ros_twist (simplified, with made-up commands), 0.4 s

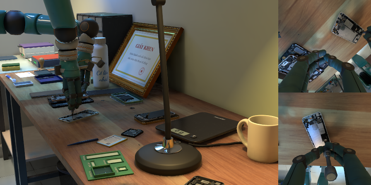R 501 -90 56, 1 0 -100, 10 -100 0, 4, tips 0 -10 145, 12 9 146, -12 13 146. L 562 49 56, -29 -12 -95, -70 -65 29, 0, tips 0 6 145, 12 -4 146, -12 -3 146. Base. Camera 172 -1256 391, 43 87 -25, 90 -45 -2

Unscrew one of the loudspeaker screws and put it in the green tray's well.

right_twist: {linear: {x: 0.000, y: 0.000, z: -0.005}, angular: {x: 0.00, y: 0.00, z: 0.00}}
right_gripper: {position: 0.000}
right_thumb: {thumb_x: 0.000, thumb_y: 0.000, thumb_z: 0.000}
right_index: {index_x: 0.000, index_y: 0.000, index_z: 0.000}
right_middle: {middle_x: 0.000, middle_y: 0.000, middle_z: 0.000}
left_twist: {linear: {x: 0.000, y: 0.000, z: 0.000}, angular: {x: 0.00, y: 0.00, z: 0.00}}
left_gripper: {position: 0.000}
left_thumb: {thumb_x: 0.000, thumb_y: 0.000, thumb_z: 0.000}
left_index: {index_x: 0.000, index_y: 0.000, index_z: 0.000}
left_middle: {middle_x: 0.000, middle_y: 0.000, middle_z: 0.000}
cmd_vel: {linear: {x: 0.000, y: 0.000}, angular: {z: 0.000}}
